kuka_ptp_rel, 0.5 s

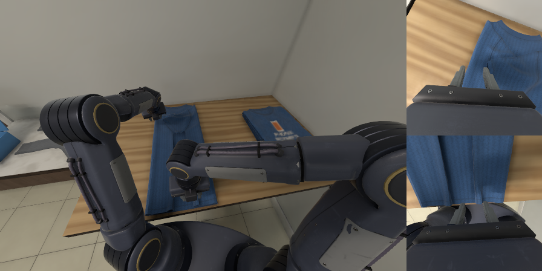R joints -39 28 34 108 -23 70 63, 217 84 74, 0 0 -100, 35 -94 0, 42. L joints -12 27 -25 84 -32 41 42, 596 381 77, 43 31 -85, 59 -81 0, 42. Torso joints 339. Base. Head 10 46. Camera 52 15 554, 68 12 -72, 17 -99 0

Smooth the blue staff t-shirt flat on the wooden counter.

R: PTP_REL {A1 -0.01, A2 -0.05, A3 0.00, A4 -0.35, A5 0.09, A6 0.36, A7 -0.16}
L: PTP_REL {A1 0.02, A2 -0.45, A3 0.12, A4 0.19, A5 0.11, A6 0.06, A7 -0.51}
